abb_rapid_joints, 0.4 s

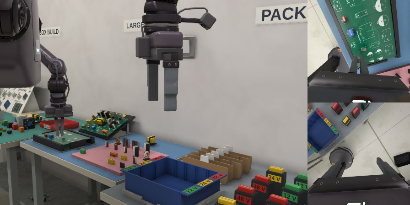R joints -4 126 0 113 -69 31 120, 389 -424 322, 0 0 -100, 0 -100 0, 110. L joints 64 115 -113 130 -45 -18 13, 167 419 60, 0 0 -100, 99 14 0, 7. Torso joints 806. Base. Camera 230 -999 409, 24 96 -16, 97 -24 0
T_ROB_R: MoveAbsJ [-3.9,126.4,-0.2,113.4,-69.5,31.0,120.4], vmax, fine, tool0;
T_ROB_R: g_MoveTo 110.0;
T_ROB_L: MoveAbsJ [64.1,114.9,-112.8,129.9,-45.1,-18.4,13.2], vmax, fine, tool0;
T_ROB_L: g_MoveTo 7.0;
Set_torso [806.4];
Set_base [0.0,0.0,0.0];

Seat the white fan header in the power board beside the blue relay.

T_ROB_R: MoveAbsJ [-4.2,126.4,-0.1,113.3,-69.4,30.9,120.4], vmax, fine, tool0;
T_ROB_L: MoveAbsJ [66.4,119.7,-117.3,125.5,-42.5,-15.1,27.7], vmax, fine, tool0;
T_ROB_L: g_MoveTo 0.0;
